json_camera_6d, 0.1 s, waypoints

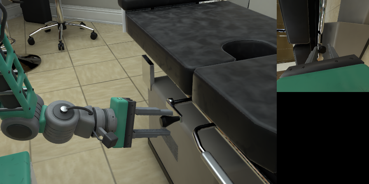R 68 76 802, 91 4 41, -11 98 15, 40. Camera 896, -4 -87 -49
{"arm": {"position": [0.068, 0.076, 0.802], "rotation": [0.401, 0.179, -0.898, -0.111, 0.983, 0.146], "gripper": 0.040}}

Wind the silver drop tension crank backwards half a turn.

{"arm": {"position": [0.068, 0.076, 0.803], "rotation": [0.401, 0.167, -0.901, -0.107, 0.985, 0.135], "gripper": 0.044}}
